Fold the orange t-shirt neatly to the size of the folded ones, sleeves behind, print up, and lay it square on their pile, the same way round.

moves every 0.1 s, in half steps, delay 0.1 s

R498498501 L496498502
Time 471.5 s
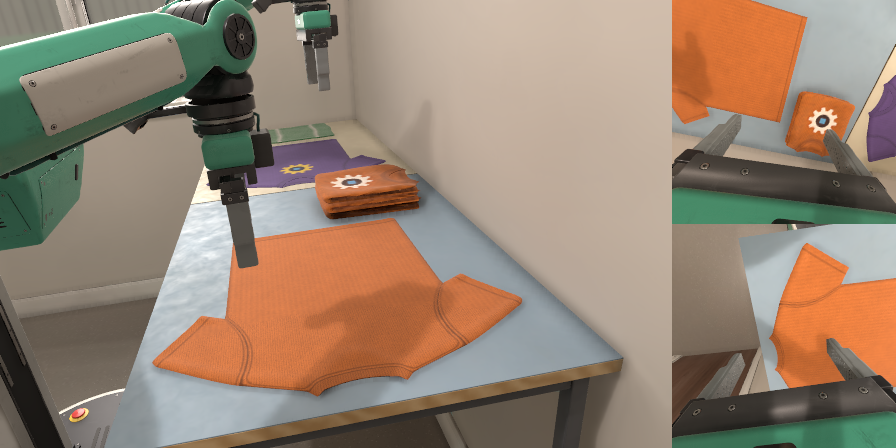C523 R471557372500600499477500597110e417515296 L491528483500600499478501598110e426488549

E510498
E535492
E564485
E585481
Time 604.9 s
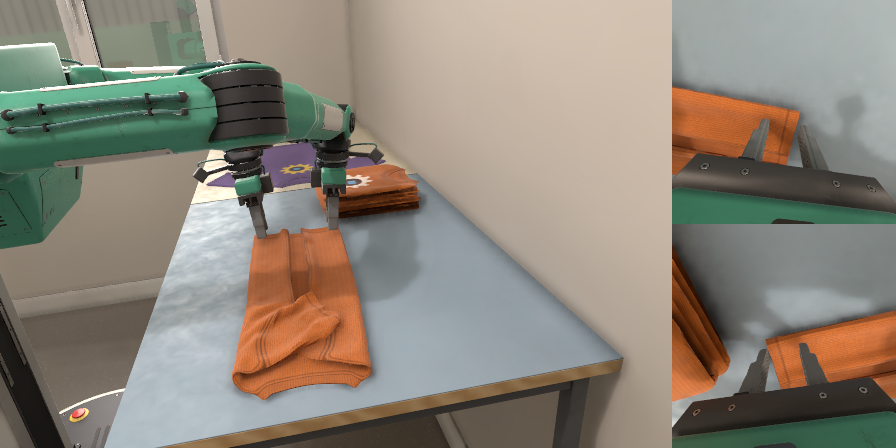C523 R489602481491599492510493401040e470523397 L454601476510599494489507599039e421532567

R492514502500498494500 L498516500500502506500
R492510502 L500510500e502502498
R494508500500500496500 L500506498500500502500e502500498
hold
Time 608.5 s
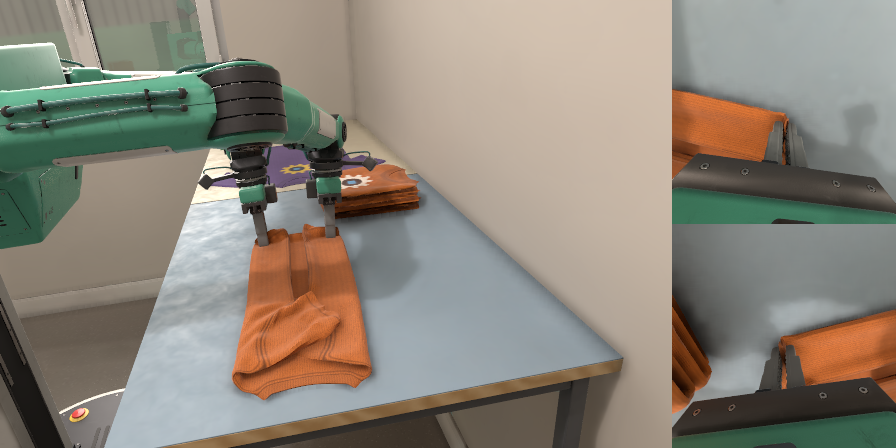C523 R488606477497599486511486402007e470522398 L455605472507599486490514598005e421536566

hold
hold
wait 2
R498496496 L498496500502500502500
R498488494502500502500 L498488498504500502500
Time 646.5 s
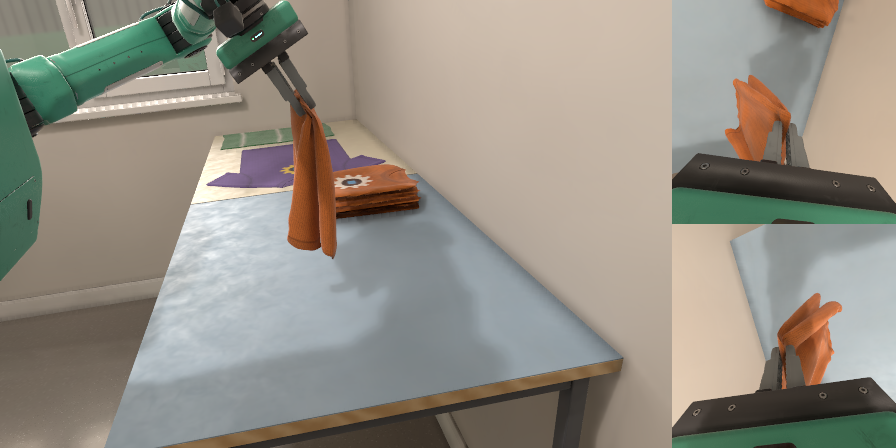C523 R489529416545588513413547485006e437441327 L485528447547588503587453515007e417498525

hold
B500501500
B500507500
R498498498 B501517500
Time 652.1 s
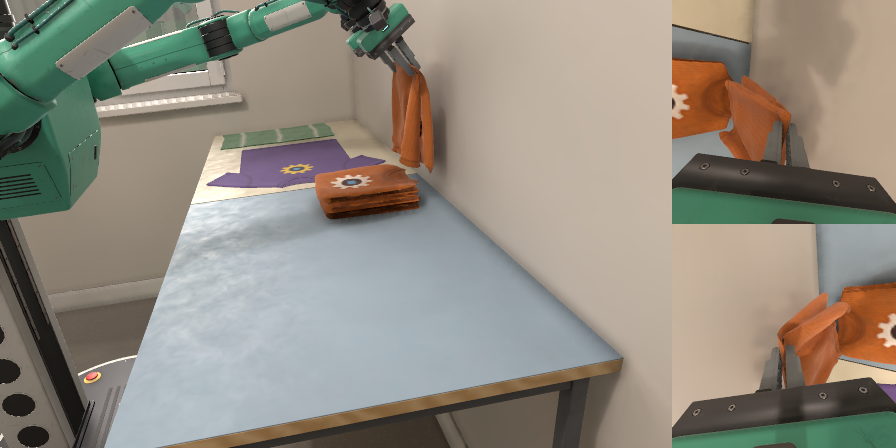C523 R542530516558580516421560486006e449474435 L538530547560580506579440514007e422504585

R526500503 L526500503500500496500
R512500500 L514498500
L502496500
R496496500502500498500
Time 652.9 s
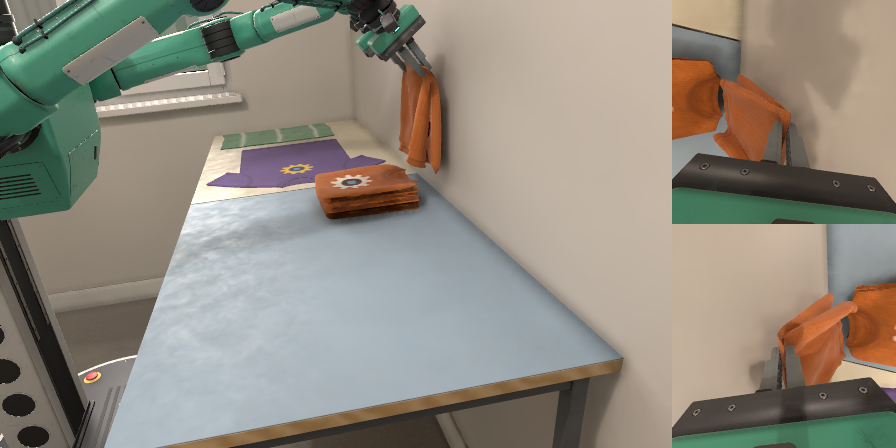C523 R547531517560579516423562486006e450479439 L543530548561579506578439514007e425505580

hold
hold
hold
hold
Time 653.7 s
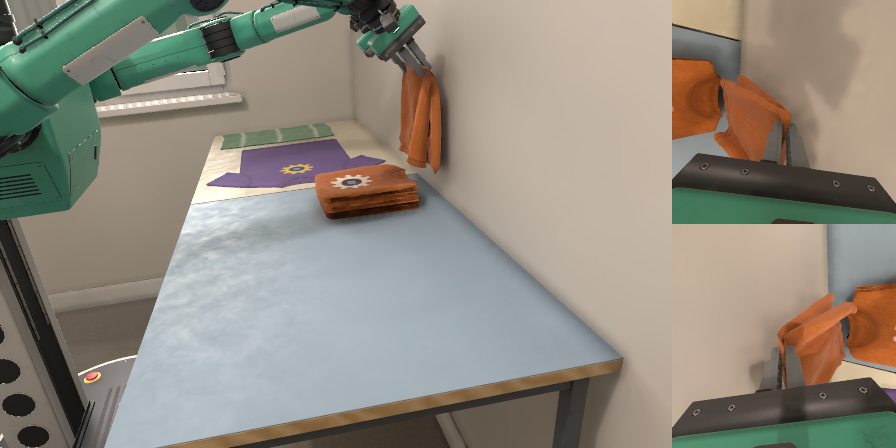C523 R547531517560579516423562486006e450479439 L543530548561579506578439514007e425505580

hold
hold
hold
hold
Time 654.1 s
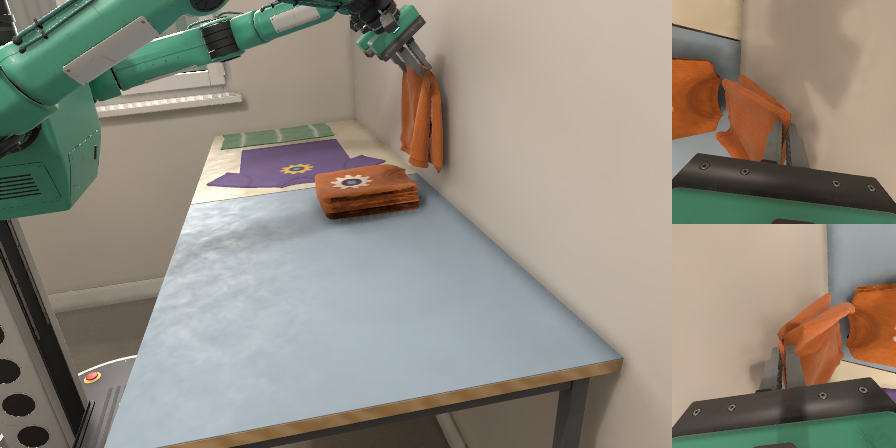C523 R547531517560579516423562486006e450479439 L543530548561579506578439514007e425505580

R496506502500500500500 L496508500500500498500
R496516502e512524506 L494518500
R496524502e516532501 L494524502
R498526500 L496526500e500510502
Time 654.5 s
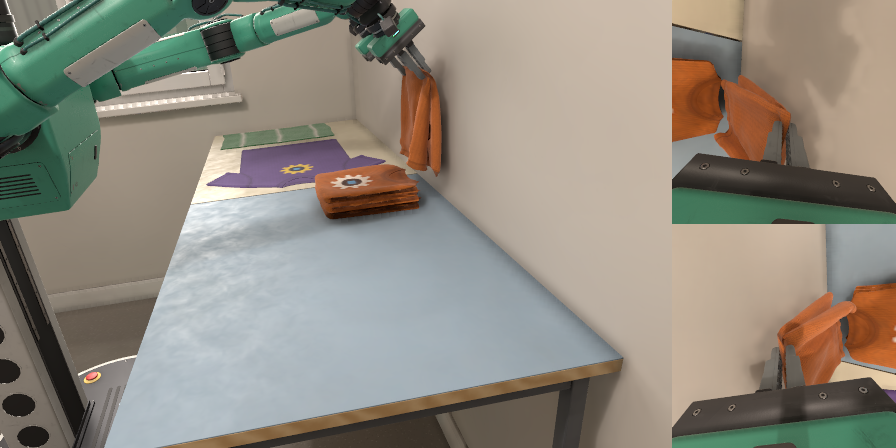C523 R547533517560579516422562486006e451480439 L543533548562578506577438514007e425506581

R496528498 L496528498
R494528498 L496528498
R494530498 L494530498
R492530498 L490530498
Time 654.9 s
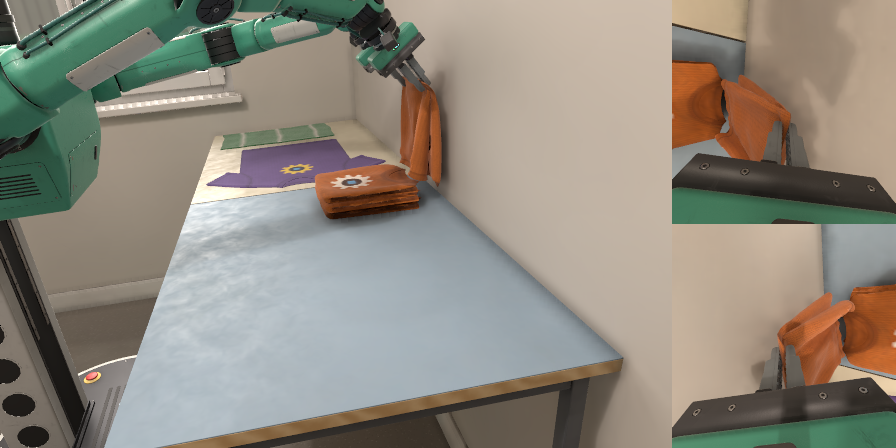C523 R547540517560579516422562486006e452483437 L543539548562578506577438514007e424509583

R480528495500500498500 L480528497500500498500
R468526493500500496500e505502480 L468526495500500496500
R460524493500500496500e507508472 L460524491500500494500
R456526490502500496500e509512468 L456526490
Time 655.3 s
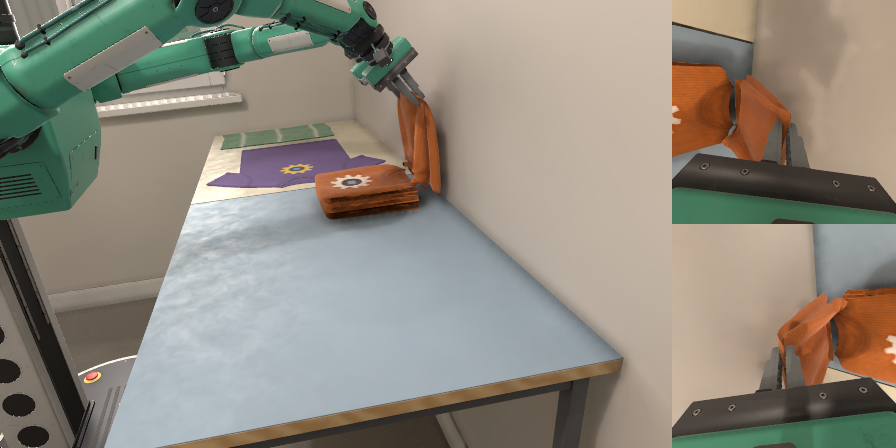C523 R541547516561577516424563486006e453483433 L537546547564577506576436514007e421512590

R458528493502500496500e509514470 L458530493502500496500
R460528493500500496500e511520472 L462530493
R462532493500500496500e513528474 L462532493500502498500
R462532493e513530474 L462532493500500496500
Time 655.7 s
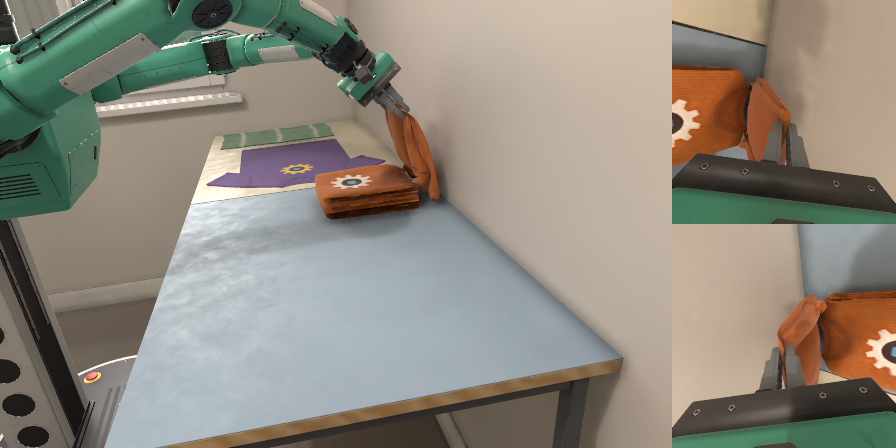C523 R534553515563576516425565486006e454484427 L530552546565575507574434513007e418514595

R462532493500500498500e515534476 L462532493500500496500
R462532495500500496500e515538478 L462532493
R462534493e515546476 L460534493500500498500
R462534495500500498500e521576467 L462532493
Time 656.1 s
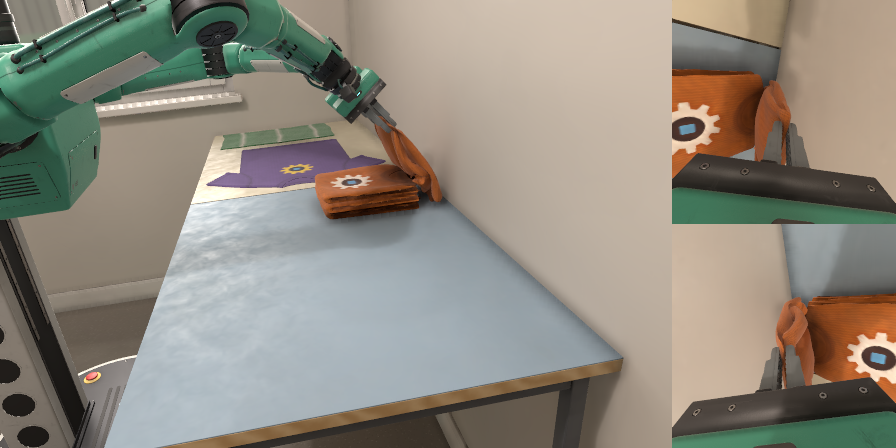C523 R526560514565574517427567487006e457490421 L522560544567574507573433513007e415518601

R464532493502500498500e523600461 L464530493500500498500
R466532491502500496500e519606465 L466530495502500496500
R466530493500500496500e513598476 L464530493
R468526495500500496500e507586480 L466526495500500498500
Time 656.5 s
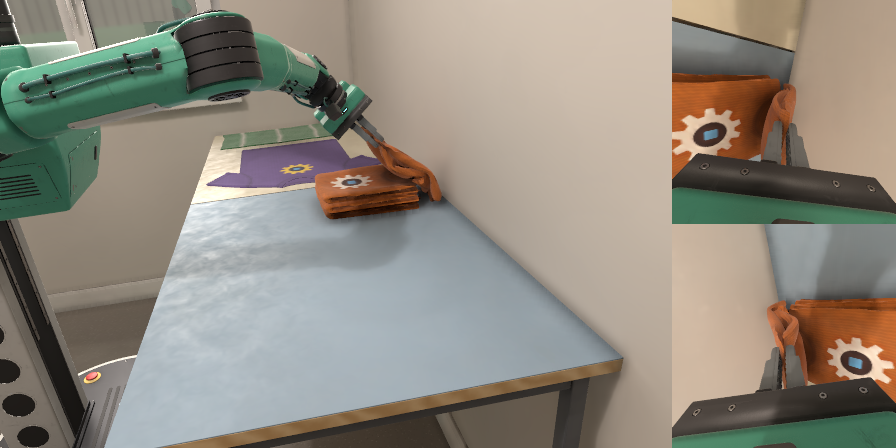C523 R519567512566573518428568487006e461508413 L515567543569572507571431513007e412521605

R468526493500500496500 L466526495500500498500
R470526495500500496500 L468524495500502496500
R472522495500500496500e498572490 L470522495e494510508
R474522495e496578488 L474520497500500498500
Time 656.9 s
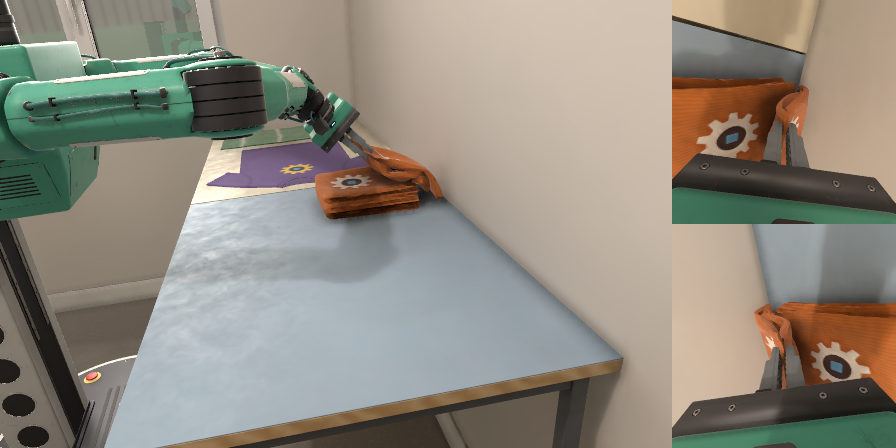C523 R512573511568571518430570487006e462521409 L508573542570571507570429513007e409525608

R476522495500500496500e496558496 L476518495502500498500
R478516497e496542500 L476518495500500498500
R480514497e496538500 L480516497500500498500
R484510497502500498500e496530500 L484510497500500498500
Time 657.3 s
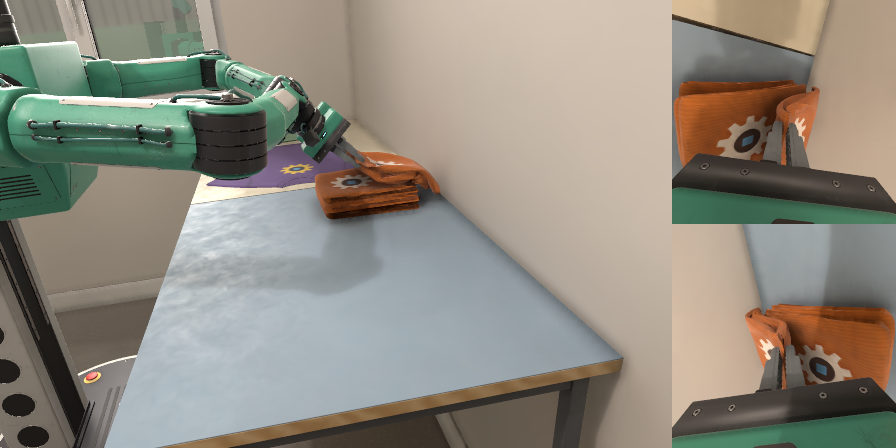C523 R508577511569570518431571487006e461534407 L504577542571570507569429513007e408526610

R490508498e496522498 L490504498
L496500498
hold
hold
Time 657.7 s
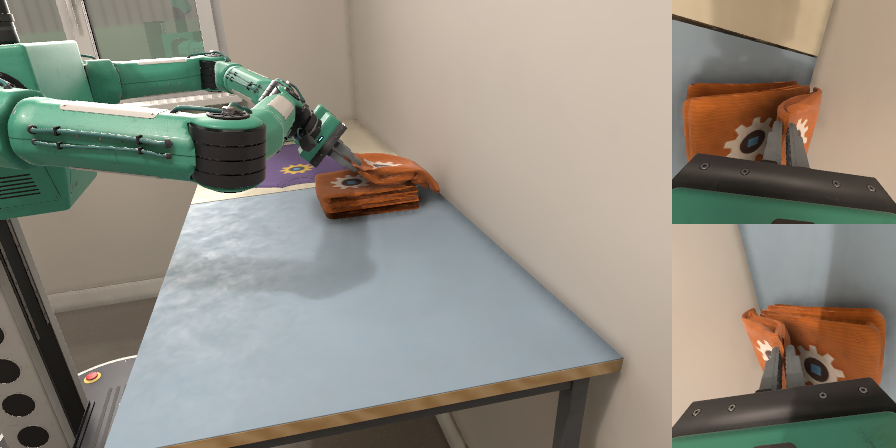C523 R506579510570569518432572488006e460538407 L502578541572569507568428513007e407527611

hold
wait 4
R496500500 L496500500502500498500
R492504498500502498500e498516502 L492502500
R488508498e498520506 L488506500
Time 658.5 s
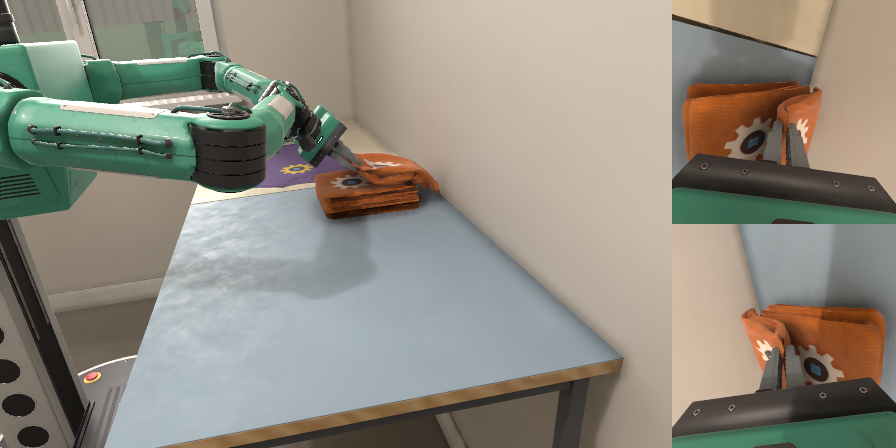C523 R506579511570569518432572488006e460538407 L502579541572569508568428512007e407527610

R486508498e496524502 L486506500
R486506498500500498500e496522502 L484508497
R484508497e494526498 L482508497500500498500
R482508497500500498500e494526500 L482508497
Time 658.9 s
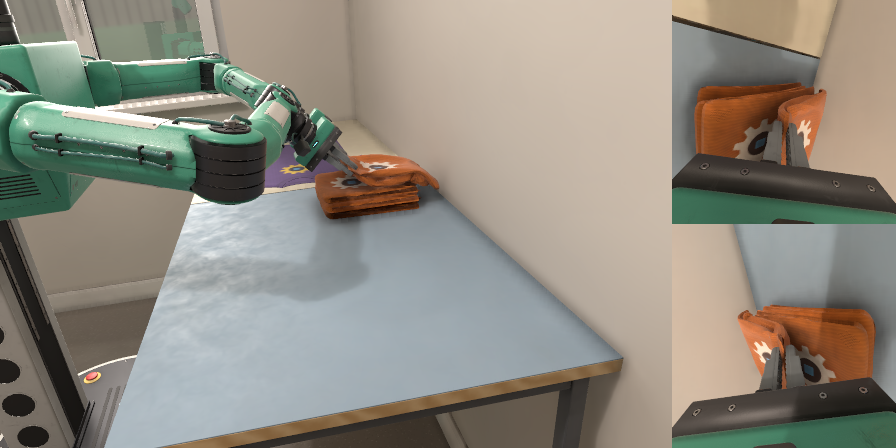C523 R503581510571569518432573488006e459542407 L499581541572569508568427512007e406529611

R480508497e494524500 L482506497
R482506497500500498500e494524500 L480506497500500498500
R480506497500500498500e494524500 L480504497
R480504497e494522500 L480504497
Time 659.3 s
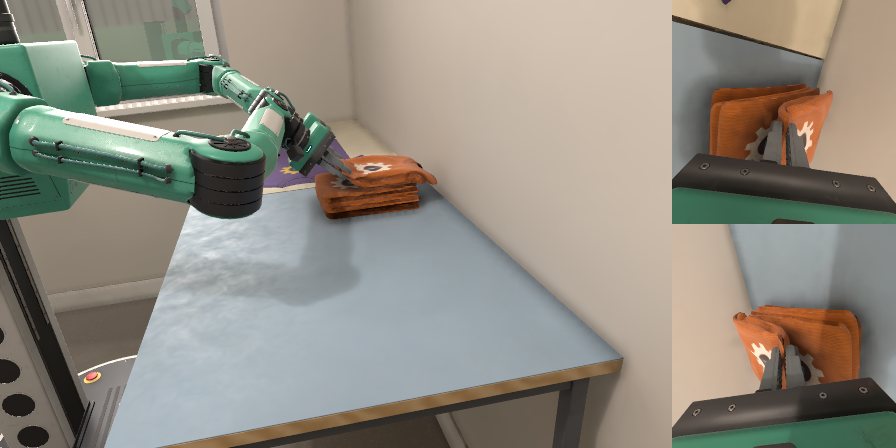C523 R500583510571568518433573488006e458547406 L496583541573568508567426512007e405530613

R482504497500500498500e494522500 L480504495500500498500
R484502497e496516500 L482504497
R482504495500500498500e496514498 L484502497502500498500
R486502496e496512500 L486500498
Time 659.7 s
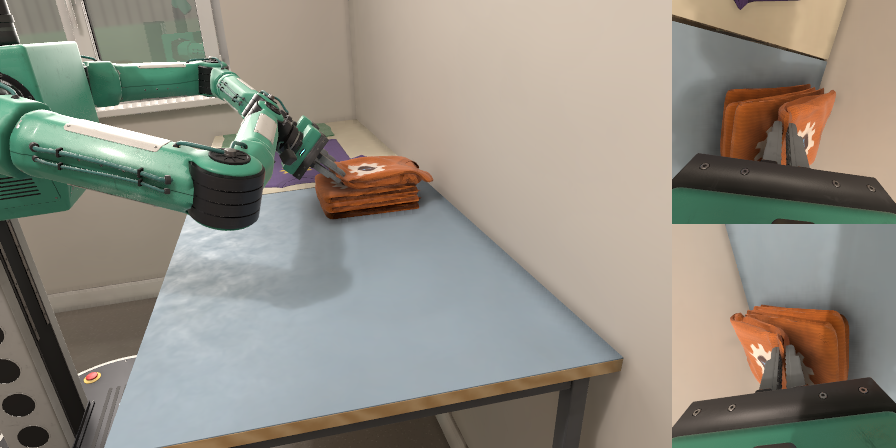C523 R496584509572567518434574488006e457551406 L492584541574567508566426512007e403531614

R488500498e496512500 L488500498
Re496512502
hold
L498498498
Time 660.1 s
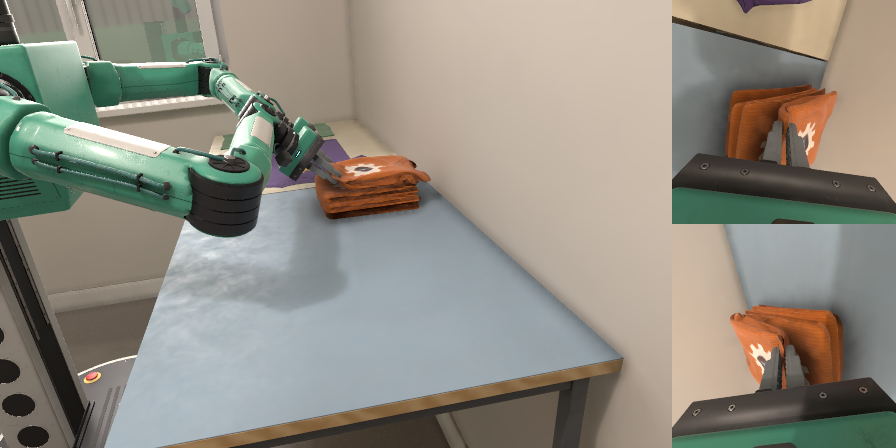C523 R494585509572567518434574488006e456554406 L491584540574567509566425512007e403532614

hold
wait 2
R496500500502500498500 L496498500498502500500
R492502500 L492500500
R490502500 L490500500
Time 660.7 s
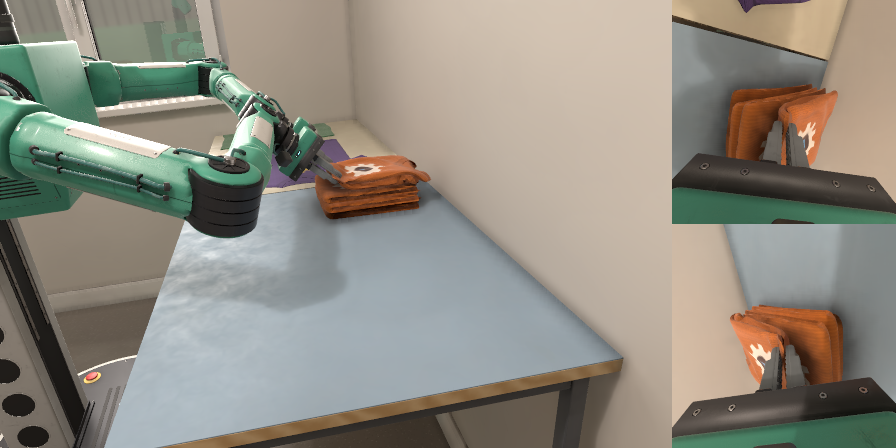C523 R494585509572567518434574488006e456554405 L490584540574567508566426512007e403532614

R490502500 L490500500
R490502500e496514504 L490502500
R488502500 L488502500
R488502500 L488502500
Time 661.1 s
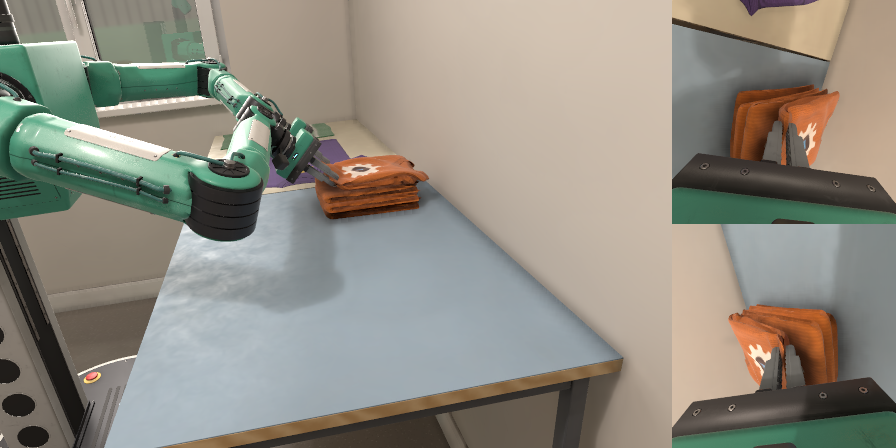C523 R493586509572566518434575488006e455556406 L489585540574567507566426512007e402532615

R488502500 L488502500
R488502500 L488502498
R490502500e496512502 L490500498
R492500498e494516502 L490500500
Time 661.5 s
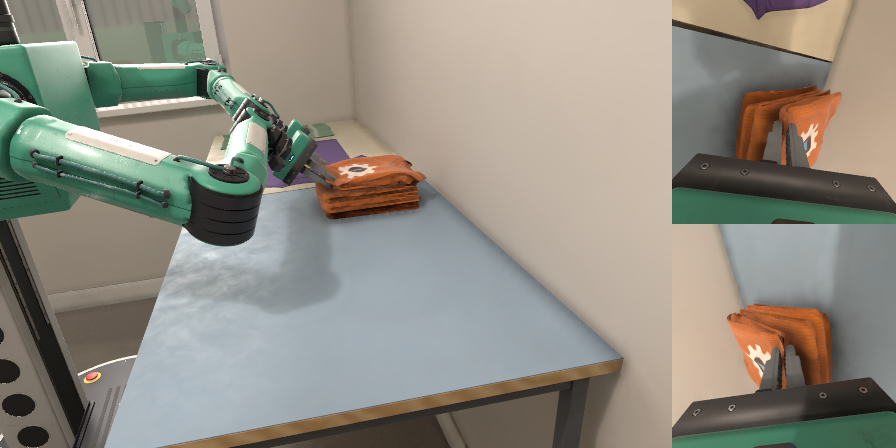C523 R490587509572566518434575489006e455557406 L486586540574567507566426512007e401533616

R494500498e496510500 L492500500
hold
R496498500
hold
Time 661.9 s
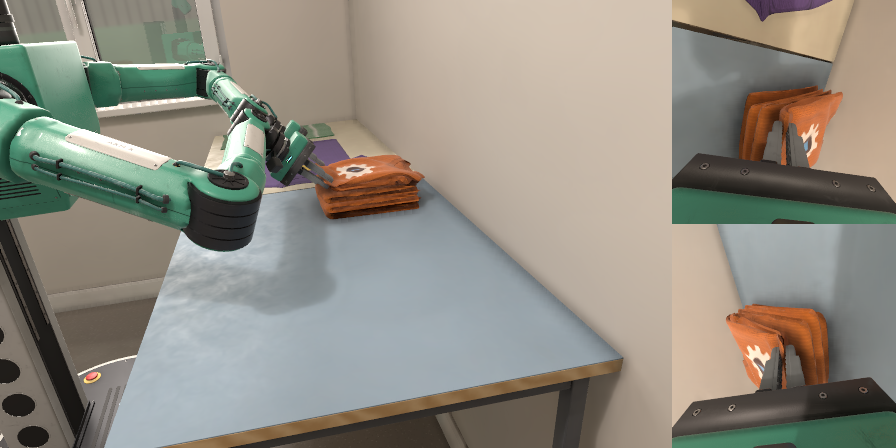C523 R489587509572566518434575488006e454559406 L485586540574567507566426512007e401533616

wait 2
R498498498 L496498498500498500500
R498498496500498500500 L494500498502496500500
R498498496500496500500 L492500496502496500500
R498496496500494500500 L490498494500496500500
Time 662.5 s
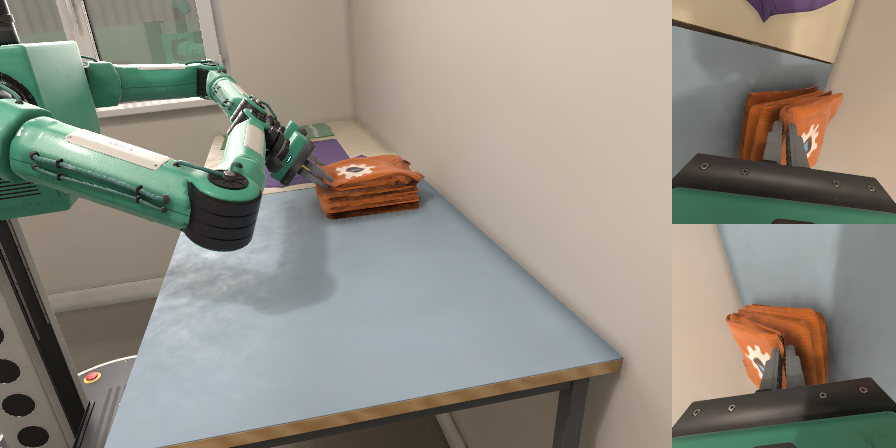C523 R489587509572567519434575488006e454559405 L485586540574567509566426512007e401533616

L492498496500496500500
R498498498500496500500 L494498496500496500500
L496498498
hold
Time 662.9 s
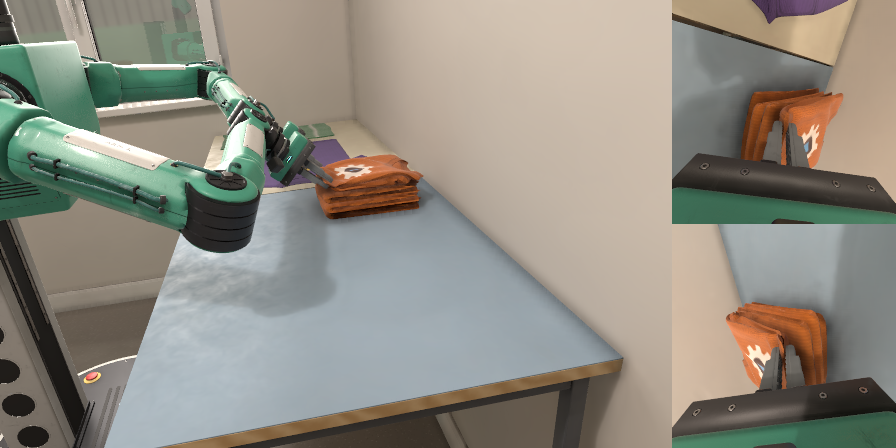C523 R489587509571567521435574486006e454559404 L484586540574567511565426514007e402534615

hold
R498496498500500500510 L498496500500500500509
R498494498500500500522 L498494500500500500521
R498492500 L498492500
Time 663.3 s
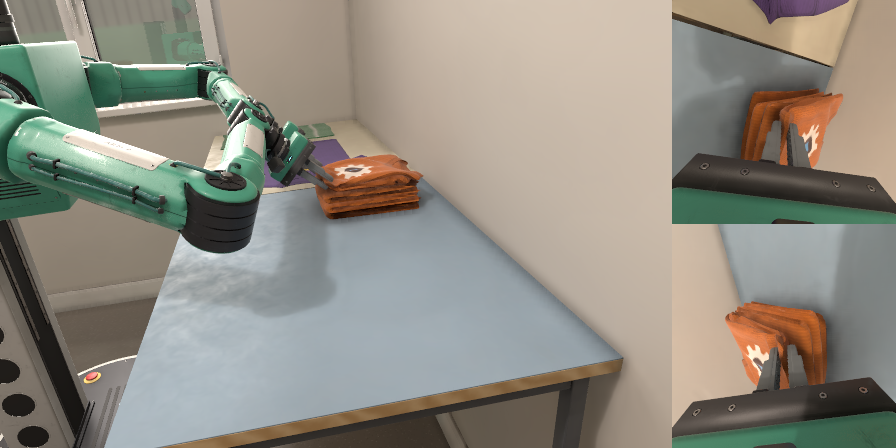C523 R489587509571567521435574485021e454559403 L484586540573567511565426515019e402534615

R498492500500500500505 L498490500500500500506
R498492500 L498490498
R496492498 L496492498
R490494498 L492494498
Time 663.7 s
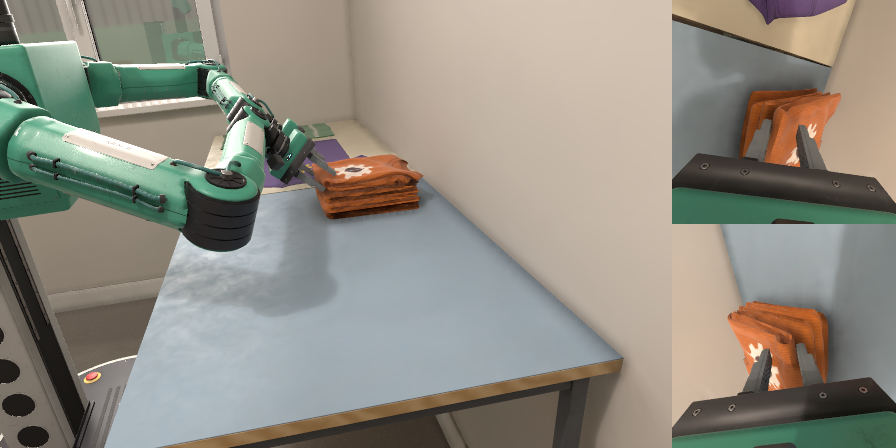C523 R489585509571567521435574485034e454558404 L483584540573567511566426515034e402533615

R486496498 L486496498
R480496495 L480494495
R474494495 L476494495
R470492495 L470492495
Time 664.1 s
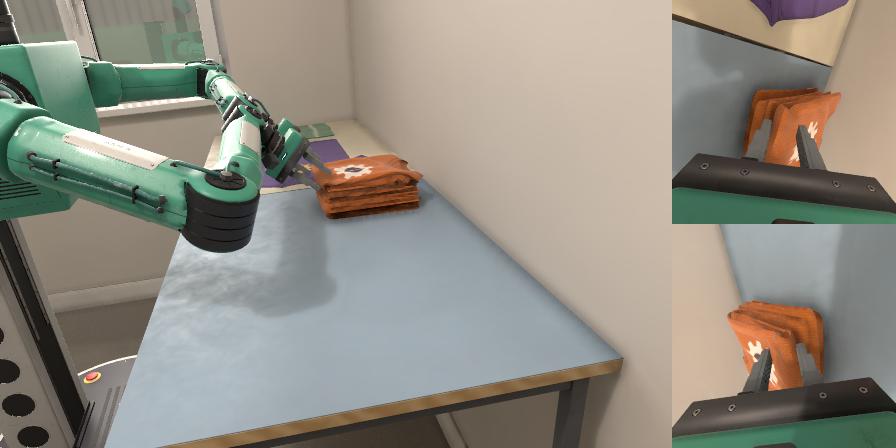C523 R486584508571567521435574485034e454558403 L480584539573567511565426515034e401533616

R468490495500500502500 L468490493500500504500
R466486493498500504500e504492502 L466484493
R466482493498500506500e504492504 L468480493500500504500
R468478495 L468478493500500506500
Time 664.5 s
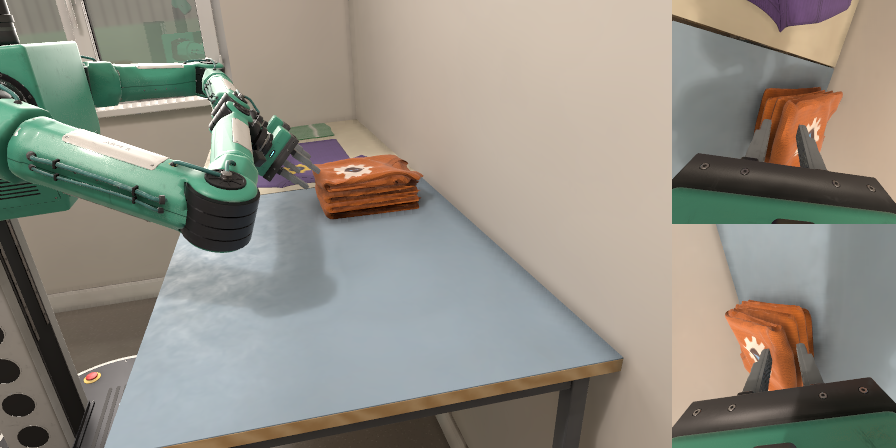C523 R479582507570568521433573485034e454558403 L474581538572568511567427515034e400532617

R470476495500500504500 L470476495500500506500
R476476495500500506500 L476478495498500504500
R482480495 L482482495498500504500
R490490498498500502500 L490490498
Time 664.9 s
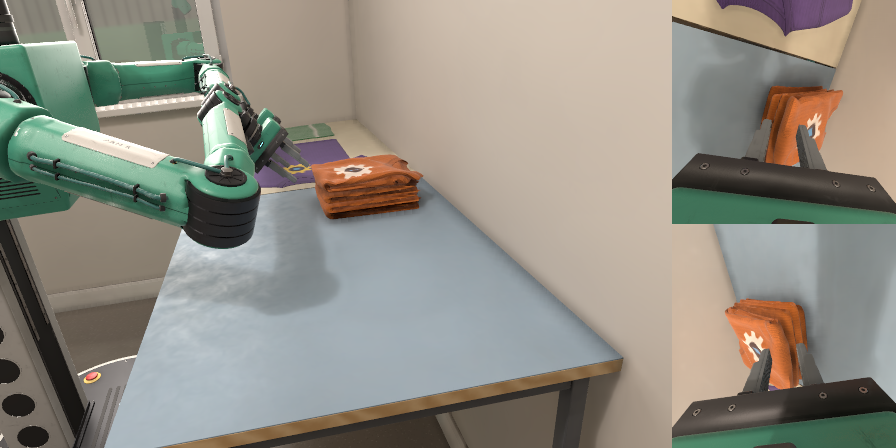C523 R473577506567571521430570484034e455557404 L468577537569571510570430516034e399529618

R496496498
L498498500
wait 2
R496496496 L496496500
R494492494500500502500 L492492504500500502500
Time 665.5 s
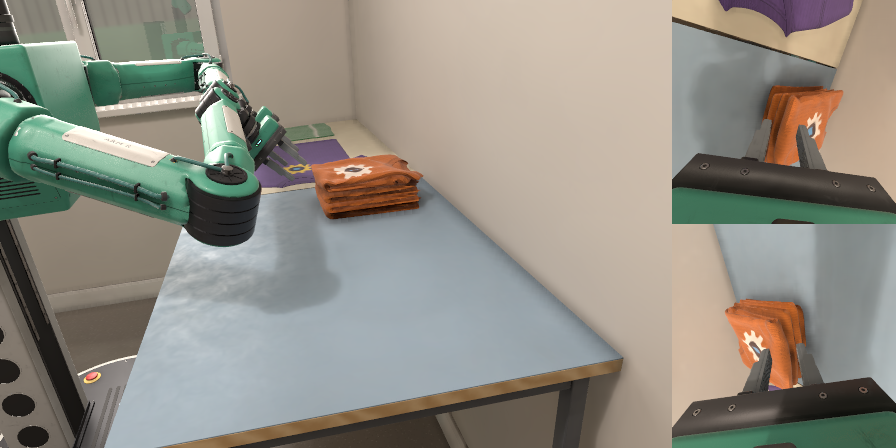C523 R473577506567572520430570484034e455557405 L468576537569572510570430516034e399529618

R492488486500498504500 L486488508500502504500
R491484480500496504500 L482486513500506504500e479482517
R489482470498494506500 L477482519500508506500
R489478462498492506500 L473480527500506506500
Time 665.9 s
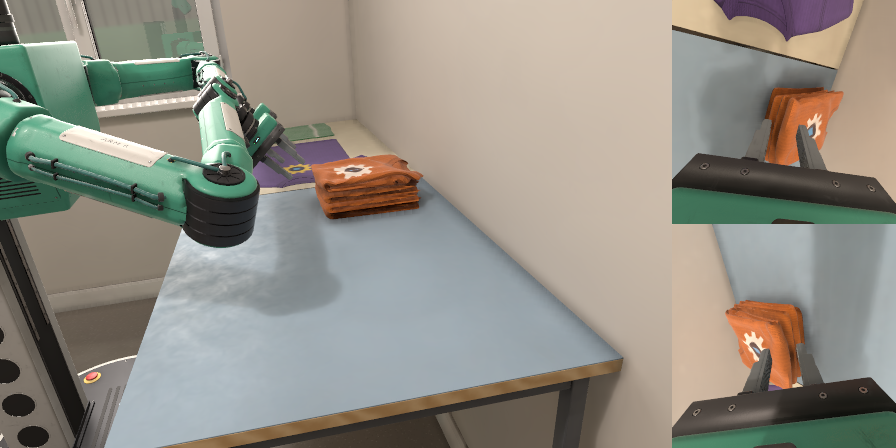C523 R471575502564574521429568482034e455555400 L465574539567574508572432514034e394525622

R492476450498492506500 L471478535500508506500
R494476440498492508500 L469478543498508508500
R498476432498492508500 L466478551498508508500
R501478426498492508500 L466478555500508508500
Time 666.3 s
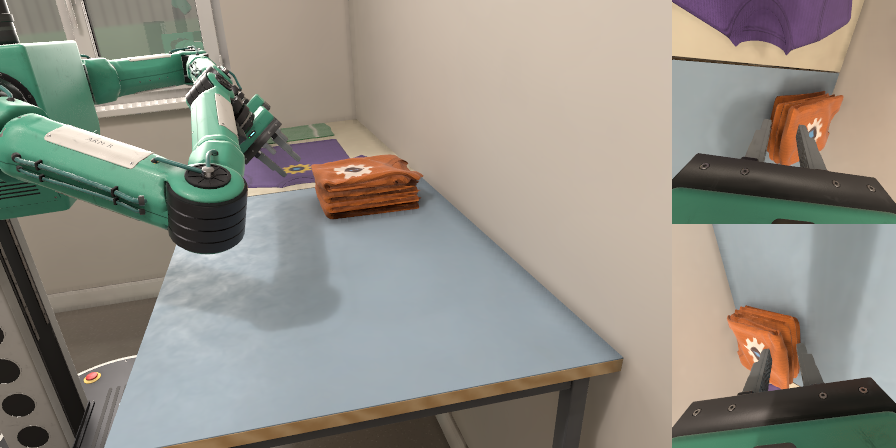C523 R470570491559577524426563477034e452552387 L459570548564577503577436510034e382522630

R501482422498492506500e469476413 L468480559500508508500
R503482422500492506500e463474413 L472482559500508508500
R507484426500494506500e461476423 L474484557500506506500
R506486436498496506500 L478486549498504504500
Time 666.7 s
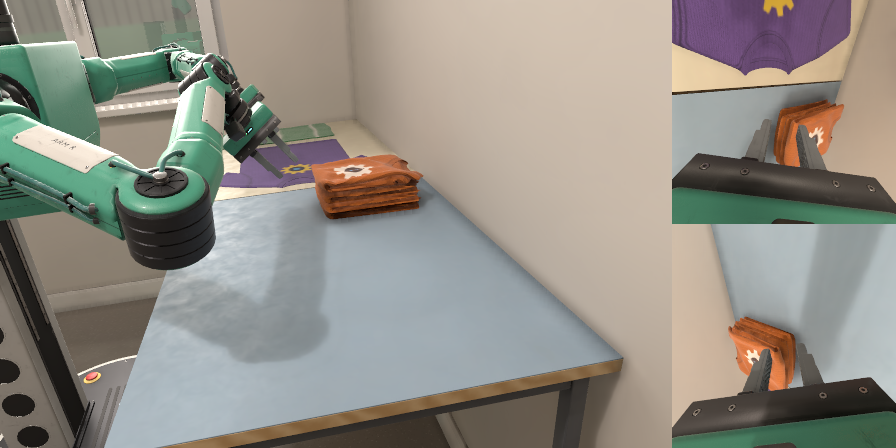C523 R471566475554580527425560472034e444547368 L452566560559581499580441506034e365520638

R504492452498496504500 L483490537498504504500
R503494468 L489494526
R503498484 L496498512
R500498494
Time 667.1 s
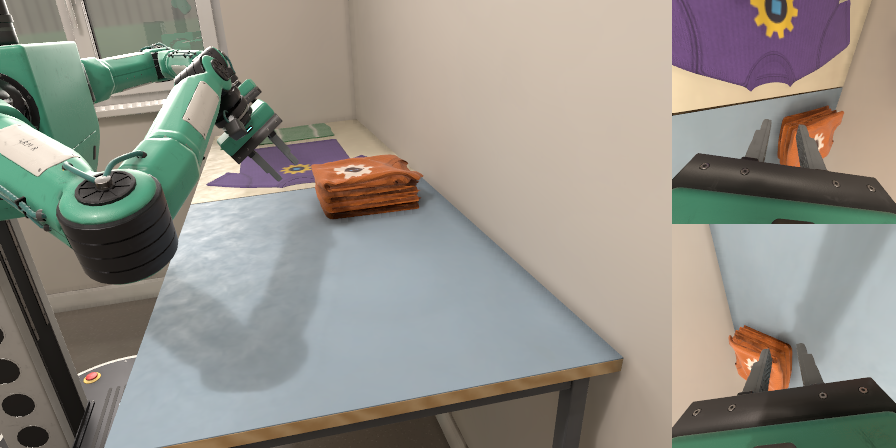C523 R472565466551582527424558469034e439545361 L449564567558582497582443504034e358520640

L498500500
hold
hold
hold
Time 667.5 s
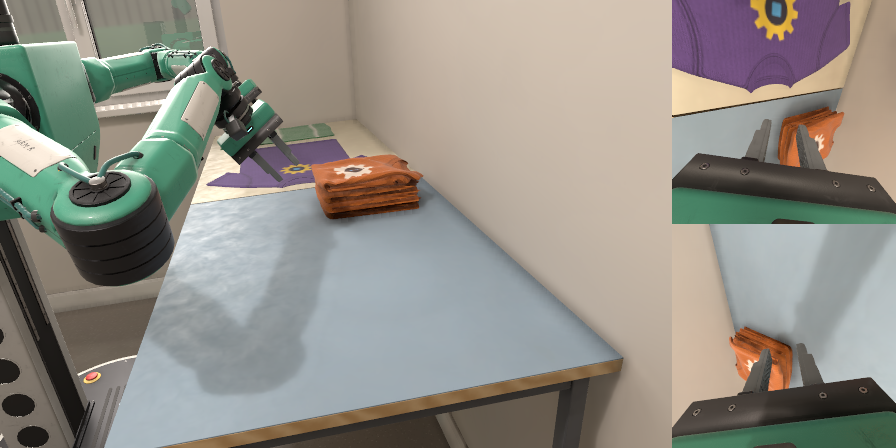C523 R472565466551582527424557469034e439545361 L449564568558582497582443504034e357520640

hold
hold
hold
hold
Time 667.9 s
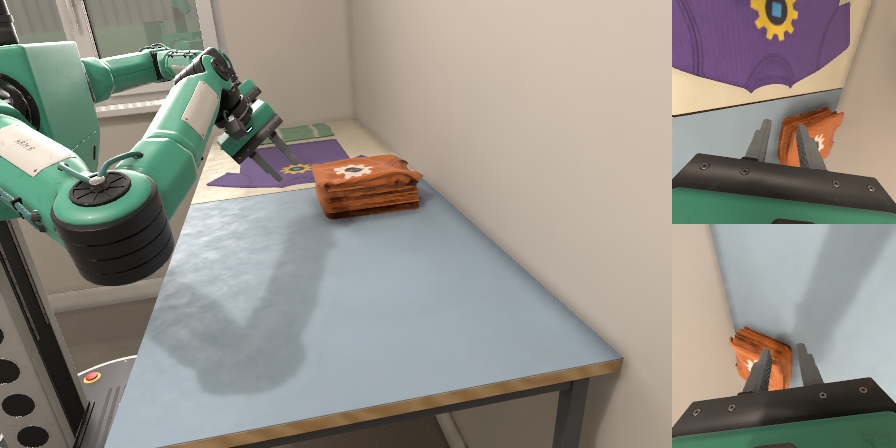C523 R472565466551582527424558469034e439545361 L449565568558582497582443504034e357520640

hold
hold
hold
hold
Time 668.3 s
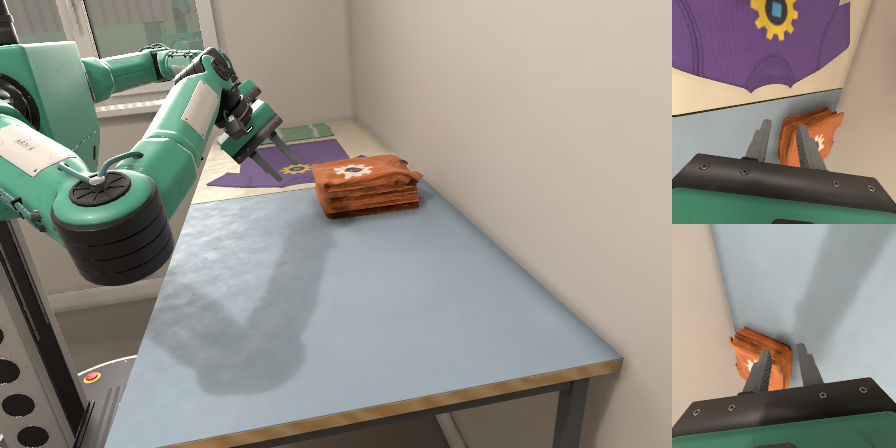C523 R472565466551582527424558469034e439545361 L449565568558582497582443504034e357520640

done
